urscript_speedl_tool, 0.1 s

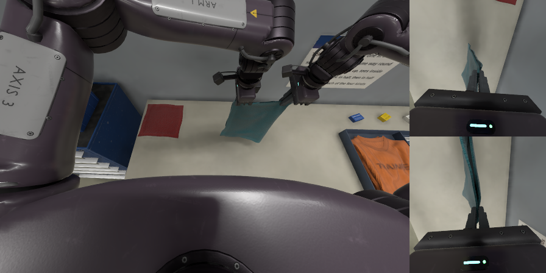R 300 405 353, -8 98 20, 1 -20 98, 5. L 127 405 353, 2 98 20, -1 -20 98, 4. Base. Head 0 63. Camera 783, 0 89 45, 100 0 0

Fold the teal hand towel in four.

speedl(in_tool([0.000, 0.000, 0.000, 0.00, 0.00, 0.00]), a=5) # right
rq_move(245) # right
speedl(in_tool([0.000, 0.000, 0.000, 0.00, 0.00, 0.00]), a=5) # left
rq_move(255) # left
set_base([-0.001, -0.082, 0.00])
set_head([0.00, 0.00])
